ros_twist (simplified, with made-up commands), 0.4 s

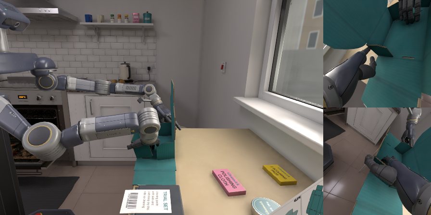R 617 -128 821, -5 -1 -100, 4 100 -1, 41, tips 79 73 78, 21 130 107, 3 129 108, -13 131 105, -32 124 85. L 706 178 836, 7 -7 -100, -68 72 -10, 51, tips 27 -84 87, 30 -146 94, 4 -153 102, -10 -37 59, -21 -38 54. Base. Camera 662 -822 1231, 3 96 -26, 100 -3 1

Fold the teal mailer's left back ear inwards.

right_twist: {linear: {x: 0.000, y: 0.000, z: 0.000}, angular: {x: 0.00, y: 0.00, z: 0.00}}
right_gripper: {position: 0.055}
right_thumb: {thumb_x: 0.040, thumb_y: -0.034, thumb_z: -0.012}
right_index: {index_x: 0.000, index_y: 0.000, index_z: 0.000}
right_middle: {middle_x: 0.000, middle_y: 0.000, middle_z: 0.000}
right_ring: {ring_x: 0.000, ring_y: 0.000, ring_z: 0.000}
right_little: {little_x: 0.000, little_y: 0.000, little_z: 0.000}
left_twist: {linear: {x: 0.000, y: 0.000, z: 0.000}, angular: {x: 0.00, y: 0.00, z: 0.00}}
left_gripper: {position: 0.053}
left_thumb: {thumb_x: 0.000, thumb_y: 0.000, thumb_z: 0.000}
left_index: {index_x: -0.019, index_y: -0.008, index_z: -0.013}
left_middle: {middle_x: 0.000, middle_y: 0.000, middle_z: 0.000}
left_ring: {ring_x: 0.000, ring_y: 0.000, ring_z: 0.000}
left_little: {little_x: 0.000, little_y: 0.000, little_z: 0.000}
cmd_vel: {linear: {x: 0.000, y: 0.000}, angular: {z: 0.000}}
